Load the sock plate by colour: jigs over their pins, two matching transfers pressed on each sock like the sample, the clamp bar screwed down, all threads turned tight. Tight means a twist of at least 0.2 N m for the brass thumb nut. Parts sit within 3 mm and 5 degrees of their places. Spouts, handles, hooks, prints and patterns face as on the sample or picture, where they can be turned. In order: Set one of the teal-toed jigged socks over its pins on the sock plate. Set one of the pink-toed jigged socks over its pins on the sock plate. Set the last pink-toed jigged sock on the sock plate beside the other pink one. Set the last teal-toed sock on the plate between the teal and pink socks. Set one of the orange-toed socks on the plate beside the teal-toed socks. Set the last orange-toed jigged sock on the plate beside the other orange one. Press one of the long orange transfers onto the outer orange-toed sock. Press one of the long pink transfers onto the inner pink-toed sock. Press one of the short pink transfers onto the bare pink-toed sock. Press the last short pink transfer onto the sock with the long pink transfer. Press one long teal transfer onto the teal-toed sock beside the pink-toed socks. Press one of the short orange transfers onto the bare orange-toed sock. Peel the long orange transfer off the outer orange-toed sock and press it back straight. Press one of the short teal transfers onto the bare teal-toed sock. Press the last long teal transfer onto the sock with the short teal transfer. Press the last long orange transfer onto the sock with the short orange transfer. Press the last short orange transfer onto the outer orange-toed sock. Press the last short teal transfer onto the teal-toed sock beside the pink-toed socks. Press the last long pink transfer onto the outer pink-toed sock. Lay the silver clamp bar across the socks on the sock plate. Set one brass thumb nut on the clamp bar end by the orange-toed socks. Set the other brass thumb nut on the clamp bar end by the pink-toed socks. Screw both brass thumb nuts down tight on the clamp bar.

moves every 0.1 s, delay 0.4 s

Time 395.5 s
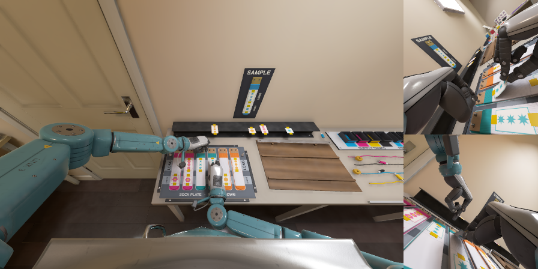C550 R514645324500564576513424564000t515539624i517551625m506544566e576611245 L505643345533593518420538454000t521456580i518455624m506457575e418567298 E500550

R499502498 L504503487505500491500
R499503498 L504504487505500491500
R500505497 L501506488505500492500
R500506497 L498506489505499492500
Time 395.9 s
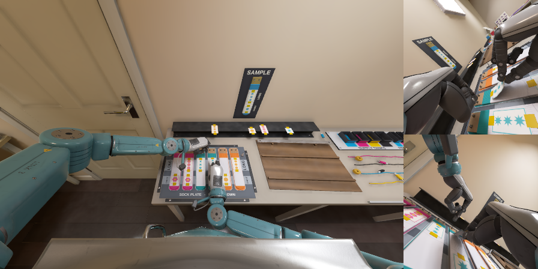C550 R514645324500564576513424564000t515539624i517551625m506544566e575611245 L506644343537591521422542455000t521456580i518455624m506457575e415575292 E500550

R500506497 L497505492504499494500e511537456
R500506497
R500505498
hold
